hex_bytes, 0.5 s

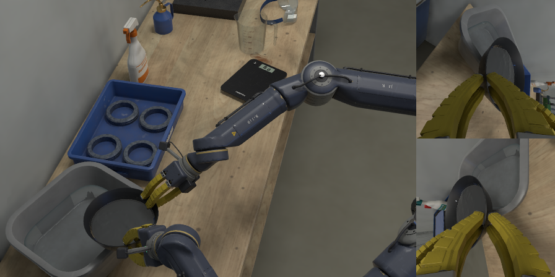R -226 1339 1078, -75 64 -20, 46 71 53, 4. L -260 1338 940, -58 64 50, -19 -71 68, 3. Camera 1554, -3 71 70, 100 5 0

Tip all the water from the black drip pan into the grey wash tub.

800800800800800800FFF800800800800800800FFF
